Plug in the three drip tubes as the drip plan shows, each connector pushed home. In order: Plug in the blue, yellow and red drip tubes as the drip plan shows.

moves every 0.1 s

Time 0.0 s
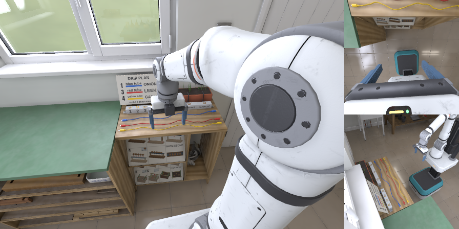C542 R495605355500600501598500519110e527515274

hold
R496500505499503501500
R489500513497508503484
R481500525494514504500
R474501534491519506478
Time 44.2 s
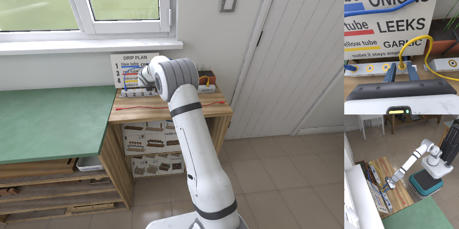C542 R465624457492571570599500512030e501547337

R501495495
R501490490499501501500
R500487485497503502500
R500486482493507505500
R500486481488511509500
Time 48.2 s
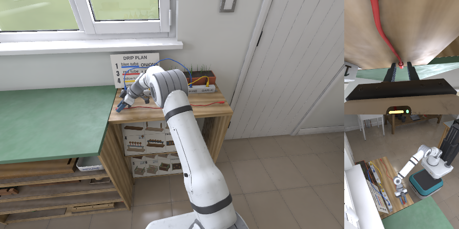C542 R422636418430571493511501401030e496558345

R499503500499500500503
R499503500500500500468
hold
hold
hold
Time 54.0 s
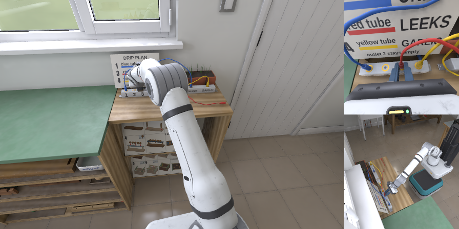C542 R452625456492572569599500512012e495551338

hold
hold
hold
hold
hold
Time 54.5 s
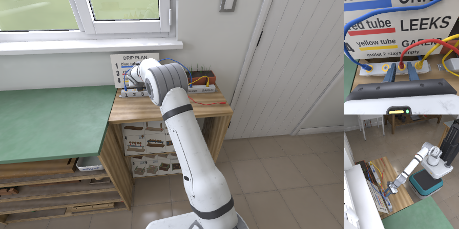C542 R452624456492572569599500512030e495551338

R500499498
R502493492
R506486484
R515479476499498498503
R524478472496495495500
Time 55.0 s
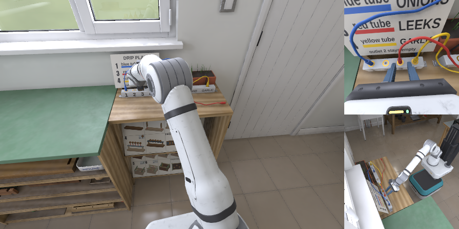C542 R454621451492572569599499512030e497544332

R533482472491491490500
R539487476488488486500
R543492480486486485500
R546495483485485484500
R547497487485485484500
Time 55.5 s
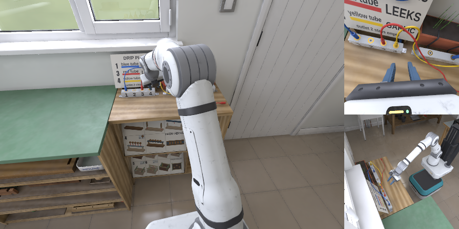C542 R476613438498586551591480536033e508535325

R548498489486486483500
R549499492486486483500
R549500493486485484500
R549502495485485484500
R550502496485485483500
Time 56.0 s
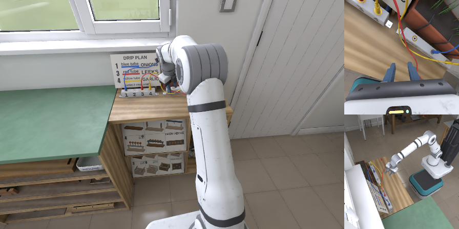C542 R500612433513594531572470563033e514536328

R549503498486486483500
R549503499486486483500
R549503499486486484500
R549504499486485484500
R549505500487485483500
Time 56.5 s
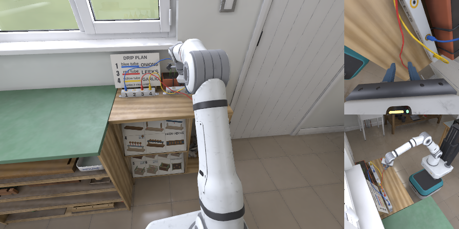C542 R526614432535593513542472586033e519541336

R549506500487485483500
R548507501486486484500
R548509501486486484500
R545512502487486484500
R540513501489487485500
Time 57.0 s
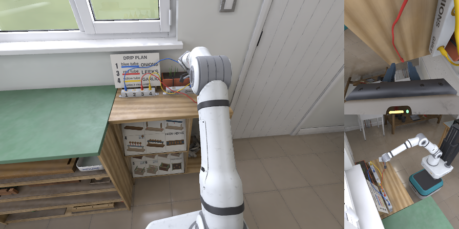C542 R552618432560580503510489599033e524547342

R528512501492490489500
R516511500494494493500
R507506500497497496500
hold
hold
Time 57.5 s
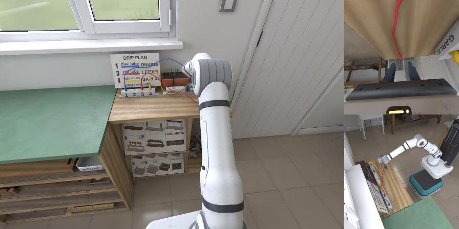C542 R563623433571571503496500600033e525549345

R500500500
hold
R505502499
R511506499500498500500
R517512499500497500500
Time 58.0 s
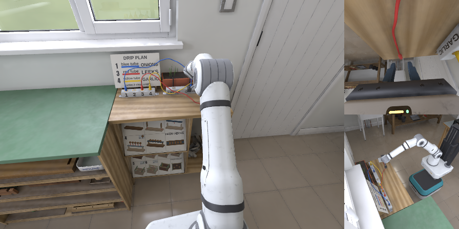C542 R566625432571571504494500600033e526549344

R521516499500496500500
R521520499500496500500
R517522499500496501500
R511519500500497501500
R507514500501498500500
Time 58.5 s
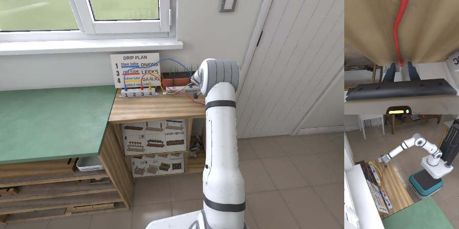C542 R575636432570571508488500599033e531551346

R503508499
R501503499500499500500
hold
R500503500499500500467
hold
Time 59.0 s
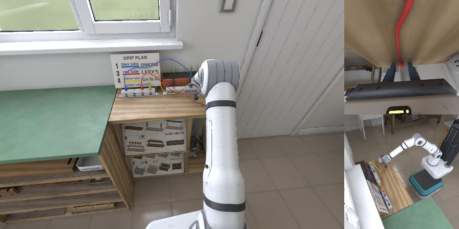C542 R576636433570570510487499599029e531551346

hold
hold
R501503497
hold
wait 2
R497496500500501502500
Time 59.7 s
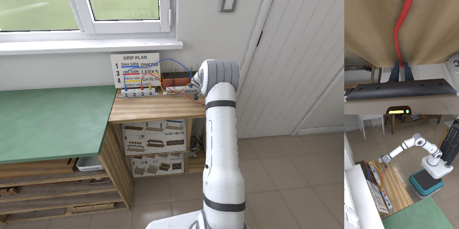C542 R576636433570570510487499599013e531551346

R491489501501503505500
R481479505504506510500
R472476506506509515500
R467477507507511519500
R465480507508512520500
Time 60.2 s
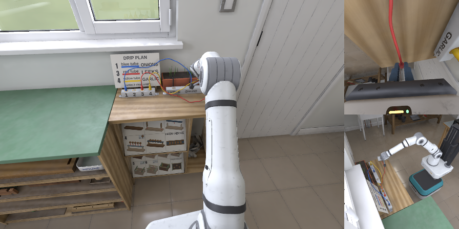C542 R564627435555583508501490599013e530547343

R464483508508512521500
R462486508508512521500
R462488508508512521500
R461489508508512521500
R461491509509512521500
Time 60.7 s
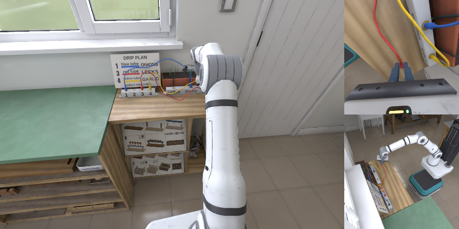C542 R546620439526596512525481595013e529545340

R461492511509512521500
R461493512508512521500
R462494513508512521500
R462496515509512521500
R463497517509512521500
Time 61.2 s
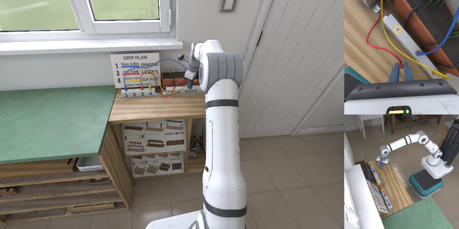C542 R523616446489595528555483581013e529543339

R464499519508512521500
R465501521508512521500
R468504523508511520500
R473507522508511519500
R483510517506509514500
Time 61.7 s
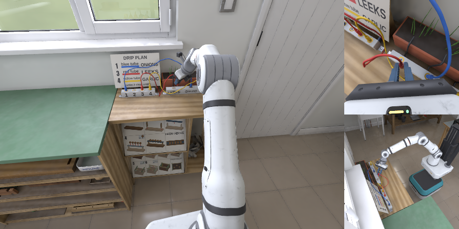C542 R505617457463581546575496566013e527546341

R491511511504506509500
R497506506503503505500
hold
R501500499
hold
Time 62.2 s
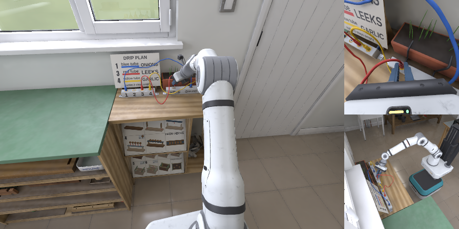C542 R503619460459575551579500562013e527547342

hold
R498503501
R497507502
R497509502
R499507500
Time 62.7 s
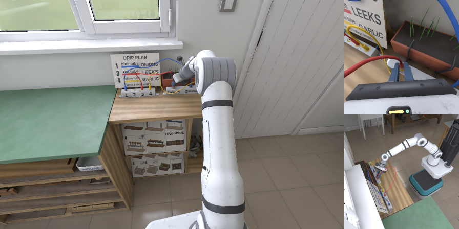C542 R502622461459575551579500562013e527548343

R500507499
R500509499
R500512500
R500514500
R500515500
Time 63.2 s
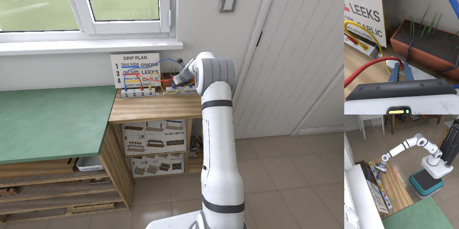C542 R502624462459574553579500562013e527549345

R500514500
R500508500
R500504500
R500501500
R500498500
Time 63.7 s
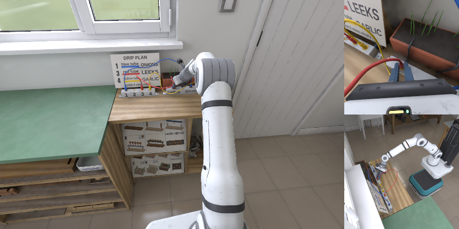C542 R502625461459575552579500562013e527549344

hold
R500499500
hold
hold
hold
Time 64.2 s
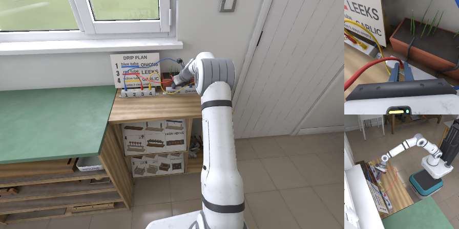C542 R502625461459576551579500562013e527549344

hold
hold
hold
R500499500500500500517
hold
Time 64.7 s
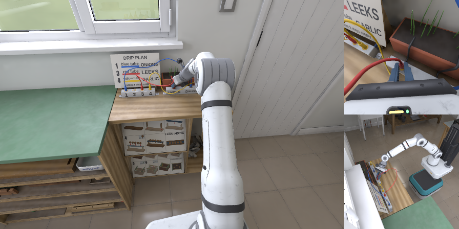C542 R502625461459576551579500562013e527549344

hold
hold
hold
hold
R500500499
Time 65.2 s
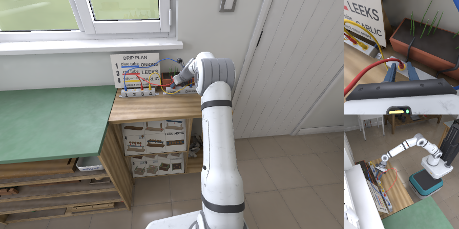C542 R502624461459576551579500562030e527549344

hold
R502497498
R505490492
R510482484
R514475473
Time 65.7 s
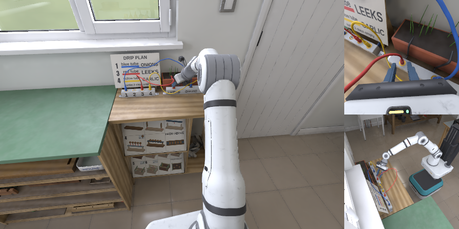C542 R505619456459575552579500562030e528545340

R517471464
R516470458
R516472455499500500517
R515474454
R514476454500500500534
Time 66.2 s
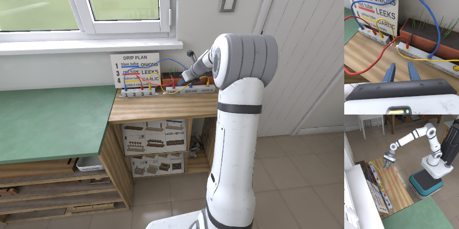C542 R513604433459575552579500562039e531528319

R512478454
R510481458499499500537
R508487469
R505493481
R502497491
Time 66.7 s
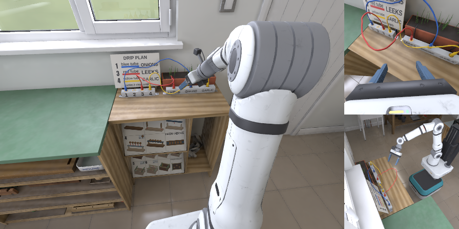C542 R517597417459575551578501562079e532520301

hold
hold
hold
hold
hold
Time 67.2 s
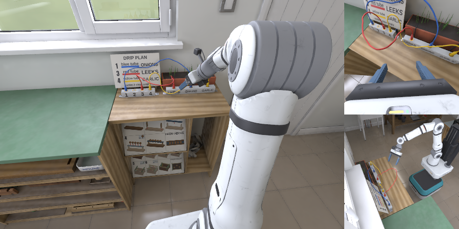C542 R518597416459576551578501562080e532520300

hold
hold
hold
hold
hold
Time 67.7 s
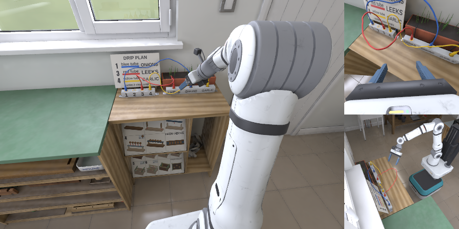C542 R518597416459576551578501562080e532520300

done
